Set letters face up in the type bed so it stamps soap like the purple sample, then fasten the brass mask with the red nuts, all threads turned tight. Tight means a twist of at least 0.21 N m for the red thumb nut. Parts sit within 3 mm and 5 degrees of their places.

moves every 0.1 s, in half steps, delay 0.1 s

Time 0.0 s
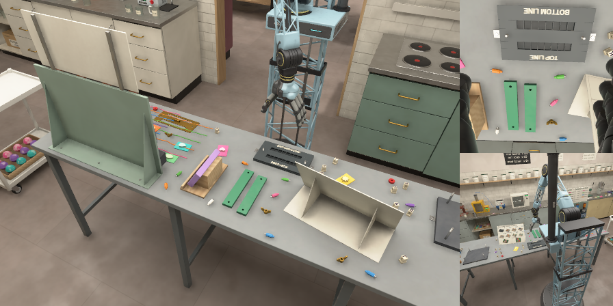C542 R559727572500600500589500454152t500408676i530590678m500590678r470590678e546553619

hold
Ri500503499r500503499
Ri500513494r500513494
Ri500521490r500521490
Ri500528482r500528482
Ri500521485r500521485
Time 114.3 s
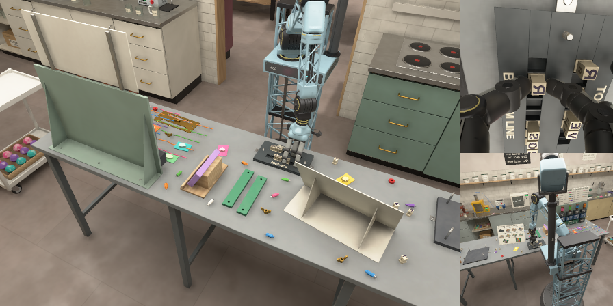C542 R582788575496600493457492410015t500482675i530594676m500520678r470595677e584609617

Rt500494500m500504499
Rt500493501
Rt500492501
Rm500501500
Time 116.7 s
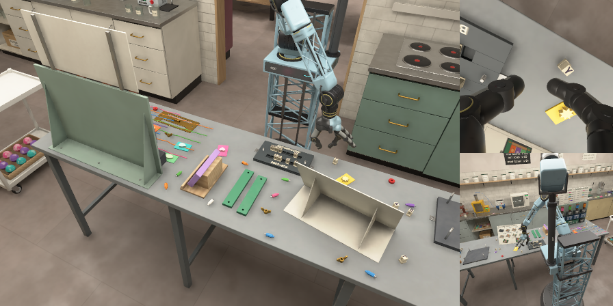C542 R616770568508600500599492507027t500473676i530625657m500523678r470625657e555611620

R553504489500416498500e476558460
R556508487500418498500
R551514490500436500500
R534526495500468500500
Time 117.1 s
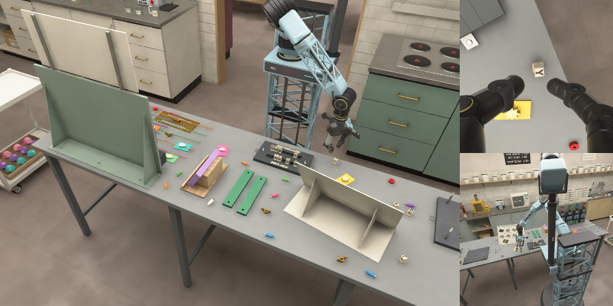C542 R628771566507600506577491563027t500473676i530625657m500523678r470625657e551623611

R515524499500490500500
R504512501
hold
hold
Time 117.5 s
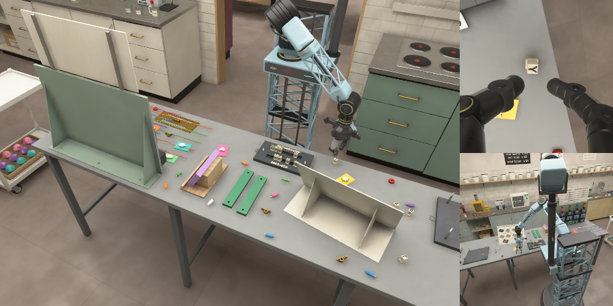C542 R631775565506600506571491569027t500473676i530625657m500523678r470625657e553628607

hold
R498522500
R500546500
R500554500
R500548500
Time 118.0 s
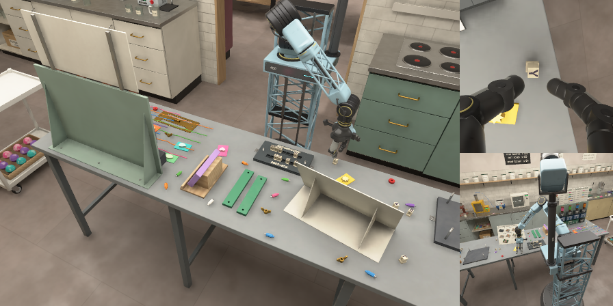C542 R631779565506600507572491569027t500473676i530625656m500523678r470625657e554631605

R500536502
R498528500498502500500
R500518500
R502510500
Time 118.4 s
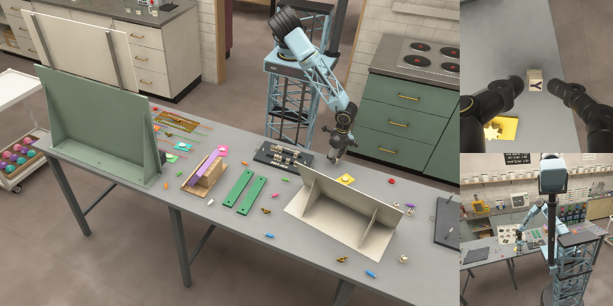C542 R630788565506600506572491569027t500473676i530625656m500523678r470625657e556636601

R500504500
hold
hold
hold
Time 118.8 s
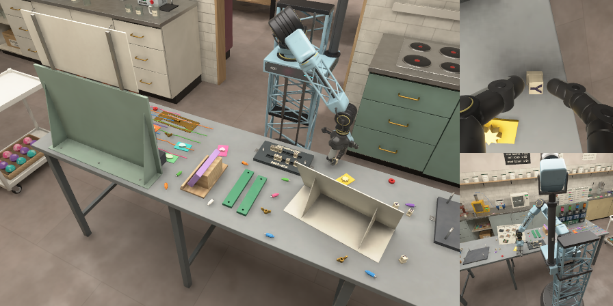C542 R631789565506600506572491569027t500473676i530625656m500523678r470625657e557637601

Rt500504500m500497500
Rt500506500m500495500
hold
Rt500506500m500495500
Rt500506500m500495500
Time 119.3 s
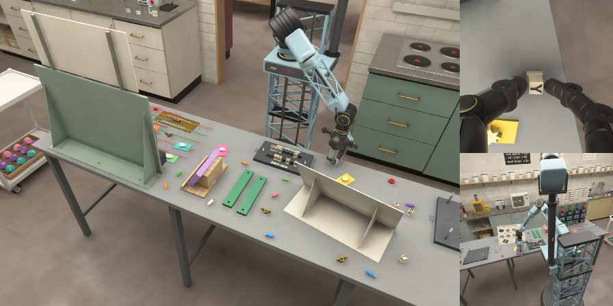C542 R631789565506600506572491569017t500478676i530625656m500519678r470625657e557637601

Rt500506500m500495500
Rt500502499i500499501m500497499
Rt500504498i500496504m500493497r500496503
Rt500507497i500493506m500488495r500493506
Rt500508497i500493506m500488495r500493506
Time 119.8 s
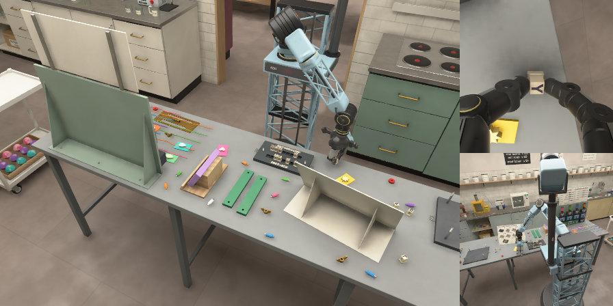C542 R631789565506600506572491569013t500481676i530624657m500517678r470624658e557637601

Rt500509497i500492506m500487496r500492506
Ri500492506r500492506
Ri500492506r500492506
Rt500508497i500492505m500488495r500492505
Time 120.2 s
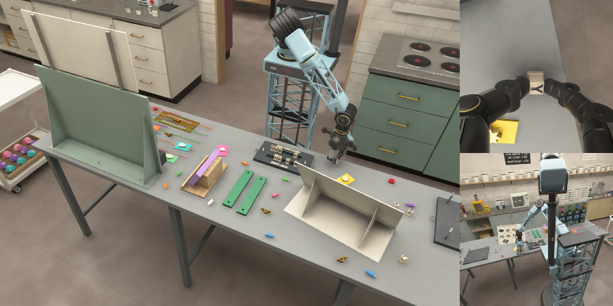C542 R631789565506600506572491569012t500481676i530615665m500517678r470614665e557637601

Ri500492505r500492505
R500492500i500492505r500492505e491500502
R500476500i500492505r500492505
R496458501500514500500i500493504r500492504
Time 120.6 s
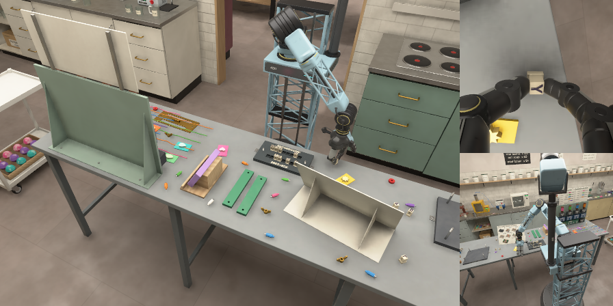C542 R631789565506600506572491569012t500481676i530606671m500516678r470605671e556637601

R489442502500538500500r500496502
R481442504500562500500r500497501
R470454506500576500500i500498501r500497501
R462466506500584500500
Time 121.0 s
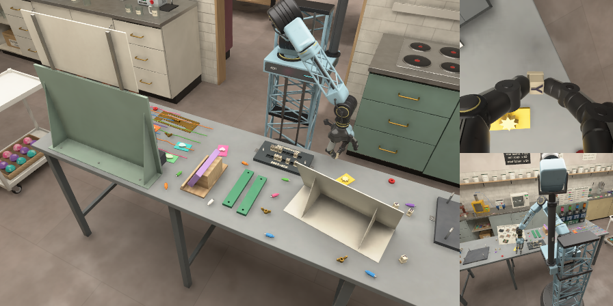C542 R628778565507600504587492548012t500481676i530599675m500516678r470598675e556626607

R458474507502586500500
R453482508502584500500
R451488508500584500500e523454536
R453492508500584500500e530456533
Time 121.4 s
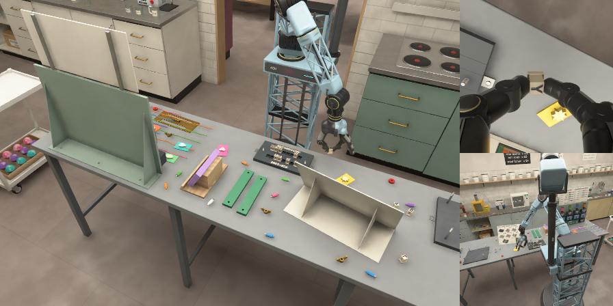C542 R620773567509600499599491487012t500481676i530598675m500516678r470595676e560613616

R451492508500584500500e537460530
R451496510500584502500e541464527
R451498508500584502500
R451500508500584502500
